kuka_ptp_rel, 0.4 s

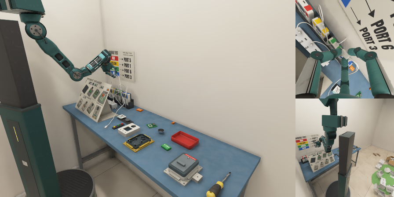R joints 35 27 98 49 -110 61, 571 -198 1108, 63 -12 -76, 2 -98 17, 17, tips 0 -18 151, 15 9 152, -14 8 152. Torso joints 824. Base. Camera -652 -1055 1404, 86 38 -33, 40 -92 0

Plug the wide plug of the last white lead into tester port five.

PTP_REL {A1 -6.22, A2 1.24, A3 -13.61, A4 -17.77, A5 -1.37, A6 -20.19}
GRIP(2.5)
